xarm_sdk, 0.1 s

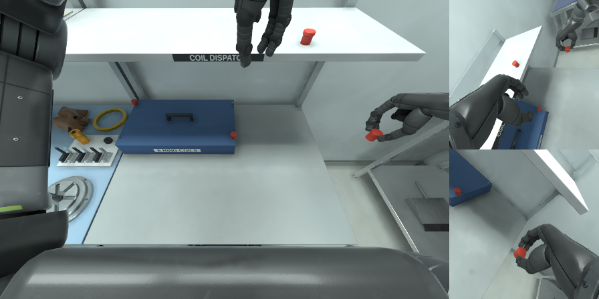R 327 -391 284, 0 0 -100, 100 10 0, 19, tips 16 30 124, 24 64 125, 7 64 125, -10 42 56, -22 42 51. L 338 -53 465, 0 0 -100, -72 69 0, 36, tips 15 -21 125, 23 -72 125, 6 -73 125, -10 -40 66, -21 -39 59. Base. Head 0 54. Camera 81 -3 574, 55 0 -83, 0 -100 0
right.set_servo_cartesian([327.0, -391.0, 283.5, -179.9, -0.1, 95.6])
right.set_gripper_position(169)
right.move_thumb(15.5, 29.7, 124.2)
right.move_index(24.0, 63.9, 125.3)
right.move_middle(6.7, 63.8, 125.3)
right.move_ring(-10.0, 42.3, 56.2)
right.move_little(-21.8, 41.8, 51.2)
left.set_servo_cartesian([338.0, -53.0, 464.9, 179.9, 0.1, -133.8])
left.set_gripper_position(323)
left.move_thumb(15.2, -20.9, 124.8)
left.move_index(23.4, -72.2, 125.3)
left.move_middle(5.9, -72.6, 125.3)
left.move_ring(-9.7, -40.2, 65.9)
left.move_little(-21.3, -39.2, 59.2)
base.move(0.0, 0.0, 0.0)
head.move(0.0, 54.3)

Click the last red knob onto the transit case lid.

right.set_servo_cartesian([331.7, -376.0, 228.7, -180.3, -0.1, 96.1])
right.set_gripper_position(39)
right.move_thumb(16.0, 36.9, 122.1)
right.move_index(23.6, 60.0, 124.3)
right.move_middle(6.6, 60.5, 124.2)
right.move_ring(-10.1, 42.5, 55.9)
right.move_little(-21.1, 41.0, 52.1)
left.set_servo_cartesian([348.6, -67.2, 488.4, 179.9, 0.2, -135.3])
left.set_gripper_position(319)
left.move_thumb(15.3, -21.0, 124.8)
left.move_index(23.4, -72.1, 125.3)
left.move_middle(5.9, -73.3, 125.5)
left.move_ring(-9.7, -39.7, 65.3)
left.move_little(-21.1, -39.3, 59.2)
